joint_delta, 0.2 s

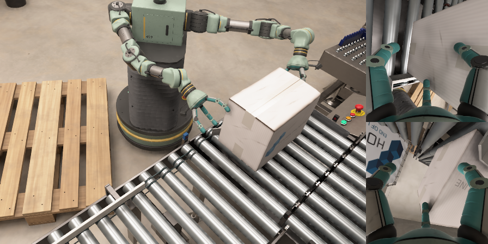R joints 82 -18 -61 41 -138 40 90, 707 299 861, 61 71 -34, -75 66 3, 132, tips 0 -75 146, 65 37 146, -66 32 147. L joints 110 91 -84 76 -104 86 -35, 469 663 875, 70 -9 -70, 71 14 69, 120, tips 0 67 147, 59 -34 147, -58 -35 147. Torso joints 97. Camera 1605 126 1788, -69 3 -73, -5 99 9

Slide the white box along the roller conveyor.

R499496497503488498510501t500500500i499500500m501506499 L494488498512501487523502t500502500i500500500m499501500
